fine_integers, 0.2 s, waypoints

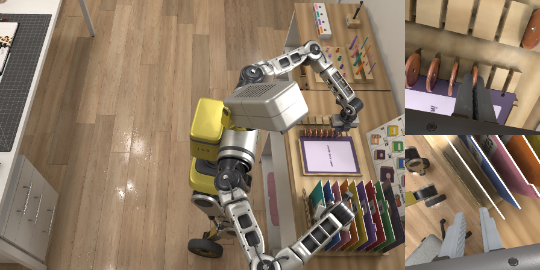R 393 -226 1048, 5 21 -98, 98 -19 0, 20. L 486 296 843, 1 0 -100, 98 21 1, 3. Base. Camera 46 -708 2310, -10 50 -86, 98 21 1
39270,-22552,104782,-23152,-19056,-2533,2008,48565,29567,84330,19704,24441,83,315,0,0,0

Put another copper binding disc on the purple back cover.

39504,-22462,104649,-23147,-19045,-2474,2008,48525,29676,83026,19729,24477,17,0,12,1,0
